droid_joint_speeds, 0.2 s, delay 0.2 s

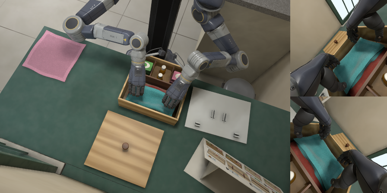R joints 17 80 -83 106 45 -85 67, 462 34 104, 4 -1 -100, 94 33 4, 61, tips 15 9 124, 21 85 125, 4 85 125, -13 86 122, -28 88 109. L joints 61 60 -71 118 53 -83 22, 463 190 104, 4 0 -100, -94 35 -4, 61, tips 15 -9 124, 21 -85 125, 4 -85 125, -13 -86 122, -27 -88 109. Torso joints 501. Base. Camera 896 139 1130, -36 -6 -93, -32 94 7

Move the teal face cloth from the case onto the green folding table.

[0.02, -0.12, -0.25, -0.01, -0.23, 0.16, 0.13, 0.36, 0.000, 0.000, 0.000, 0.000, 0.000, 0.000, 0.000, 0.000, 0.000, 0.000, 0.000, 0.000, 0.000, 0.000, 0.000, 0.16, -0.22, -0.27, -0.03, -0.23, 0.19, -0.11, 0.36, 0.000, 0.000, 0.000, 0.000, 0.000, 0.000, 0.000, 0.000, 0.000, 0.000, 0.000, 0.000, 0.000, 0.000, 0.000, -0.002, 0.000, 0.000, 0.00]
